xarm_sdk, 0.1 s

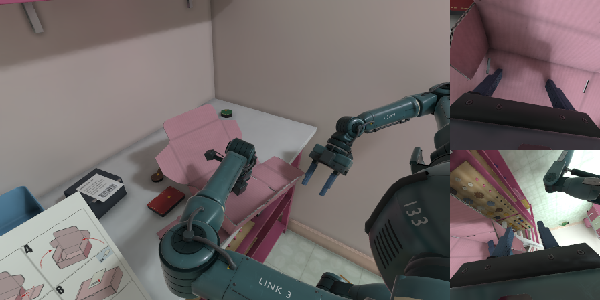R 321 -174 822, 12 65 -75, -99 16 -1, 50. L 522 3 797, 27 -5 -96, -16 -99 0, 90. Base. Camera 181 412 1359, 52 -62 -58, -78 -63 -2
right.set_servo_cartesian([321.1, -174.4, 822.4, -179.0, 41.5, -98.5])
right.set_gripper_position(387)
left.set_servo_cartesian([522.1, 3.1, 797.0, 179.8, -16.0, -8.9])
left.set_gripper_position(698)
base.move(0.0, 0.0, 0.0)

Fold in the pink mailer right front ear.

right.set_servo_cartesian([323.3, -174.3, 821.2, -179.0, 41.5, -98.5])
left.set_servo_cartesian([522.1, 3.3, 786.5, 179.3, -15.5, -8.7])
left.set_gripper_position(696)
